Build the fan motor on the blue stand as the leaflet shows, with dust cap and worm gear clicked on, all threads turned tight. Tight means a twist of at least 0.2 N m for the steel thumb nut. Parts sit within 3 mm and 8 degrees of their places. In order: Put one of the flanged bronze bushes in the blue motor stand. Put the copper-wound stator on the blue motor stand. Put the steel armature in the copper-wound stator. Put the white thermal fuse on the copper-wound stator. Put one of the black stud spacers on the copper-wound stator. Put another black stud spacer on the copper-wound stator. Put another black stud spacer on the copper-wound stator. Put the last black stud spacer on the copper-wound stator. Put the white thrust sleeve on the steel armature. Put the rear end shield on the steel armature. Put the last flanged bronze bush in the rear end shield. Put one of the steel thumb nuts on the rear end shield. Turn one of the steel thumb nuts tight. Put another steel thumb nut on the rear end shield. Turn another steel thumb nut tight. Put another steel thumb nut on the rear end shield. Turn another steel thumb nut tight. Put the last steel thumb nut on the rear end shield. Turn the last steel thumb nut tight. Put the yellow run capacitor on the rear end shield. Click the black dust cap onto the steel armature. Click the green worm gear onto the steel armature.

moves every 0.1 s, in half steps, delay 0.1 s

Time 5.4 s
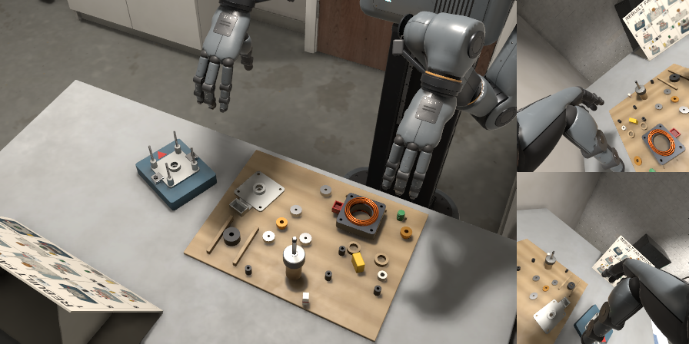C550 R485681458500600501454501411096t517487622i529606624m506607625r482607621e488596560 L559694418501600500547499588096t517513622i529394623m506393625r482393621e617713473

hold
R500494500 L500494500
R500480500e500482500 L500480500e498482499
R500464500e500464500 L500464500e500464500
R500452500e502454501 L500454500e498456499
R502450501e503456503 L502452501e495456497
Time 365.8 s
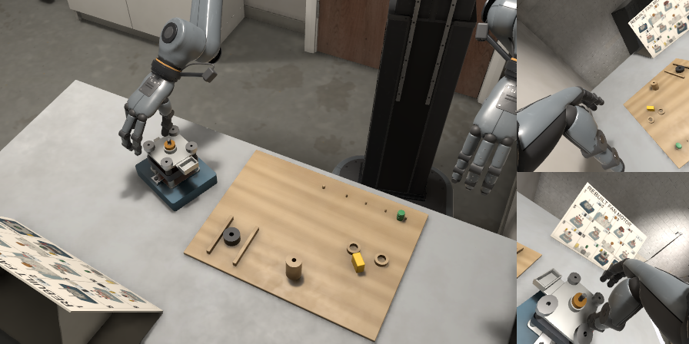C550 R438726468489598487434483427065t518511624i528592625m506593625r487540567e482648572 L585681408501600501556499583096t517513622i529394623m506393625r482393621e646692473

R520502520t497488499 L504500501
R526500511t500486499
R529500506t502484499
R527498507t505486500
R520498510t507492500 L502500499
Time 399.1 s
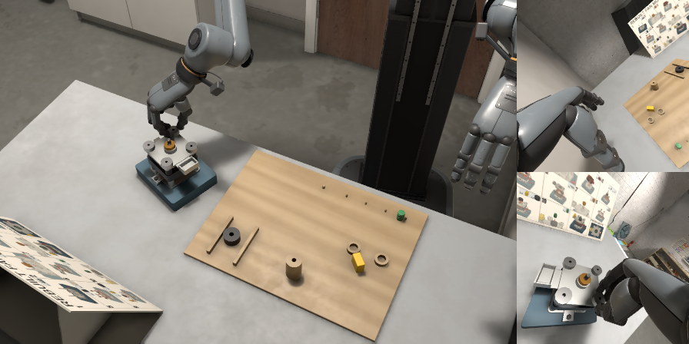C550 R448729477500600500403499475013t513530623i525562625m506557624r486543557e484657571 L585680409500600501556499583096t517513622i529394623m506393625r482393621e646692473

hold
R501498496500510500500
R501498496500526500500e499518481
R501498496500536500500t512529488m500489494
R501500496500540500500
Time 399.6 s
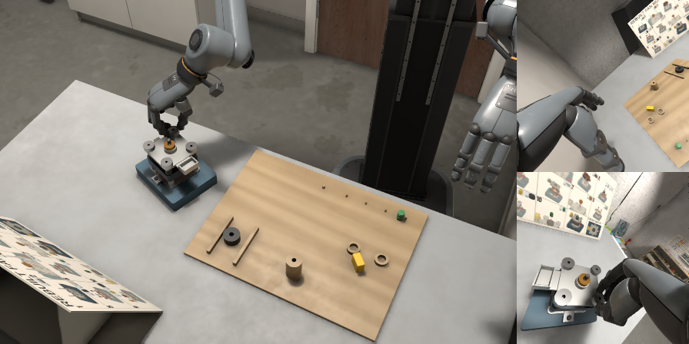C550 R448729477499600500401499483013t513530622i525562625m506557624r486543557e484659569 L585680409500600501556499583096t517513622i529394623m506393625r482393621e646692473

R501500498500486500500
Rt514530488
hold
hold
hold
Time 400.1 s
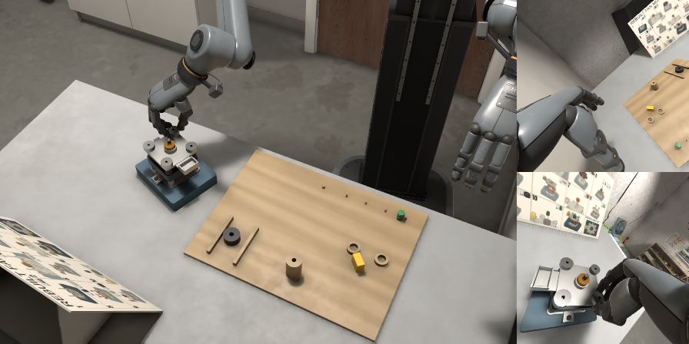C550 R448729477499600500401499483013t515530623i525563625m506556623r486543557e485659569 L585680409500600501556499583096t517513622i529394623m506393625r482393621e646692473

R501500498500500500500t512529488i498480492m500491496
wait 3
Rt507518495i499488496m500495498
Rt501503499i500498499m500499499
Rt500499500i500501500m500501500
Rt501499500i500501500m500501500
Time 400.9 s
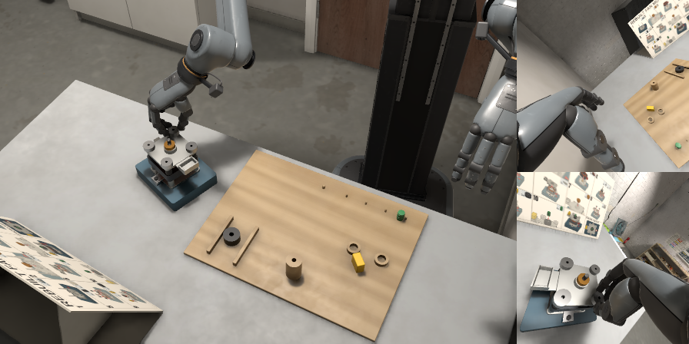C550 R448729477499600500402499482014t516529623i525563625m506556624r486543557e485659570 L585680409500600501556499583096t517513622i529394623m506393625r482393621e646692473

Rt501499500i500502500m500502500
Rt501498500i500502500m500503500
Rt501496500i500504500m500510500r500499503
Rm500512501r500499505
Rt501499501i500501500m500511501r500499505
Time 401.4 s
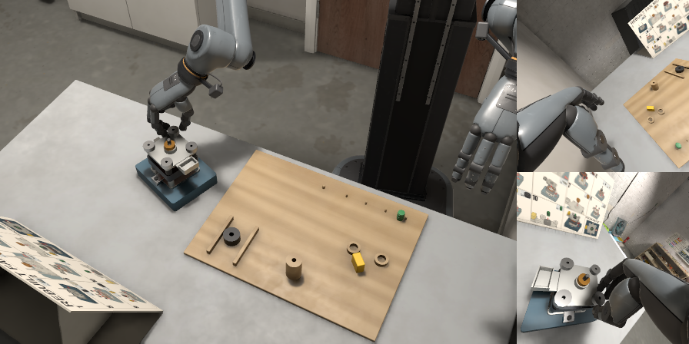C550 R448729477499600499401499483024t516525623i525568625m506563624r487542558e485659569 L585681409500600501556499583096t517513622i529394623m506393625r482393621e646692473

Rt501501501m500503501r500499505
R500500500m500499500r500499505
R501500496t500502500r500499504
R503498495501490498500
R501496496501458498500
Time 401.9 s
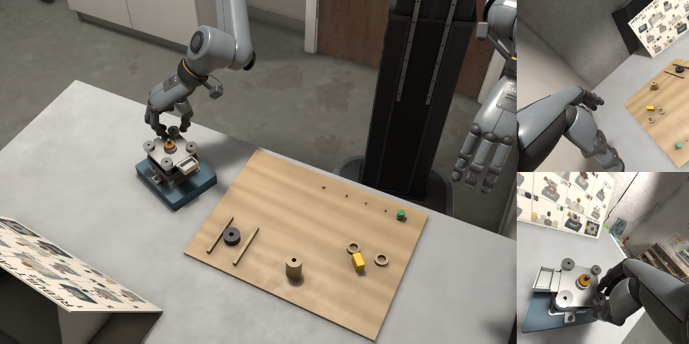C550 R449729476500600500402500482026t517525624i525568625m506568624r487540566e485659569 L585681409500600501556499583096t517513622i529394623m506393625r482393621e646692473

R501496498500436500500
R500498500500436500500e489440524
R500498500500442500500i499494500m500496501
R500502500500452500500i499493500m500496501
R500502500500466500500i499493499m500495500
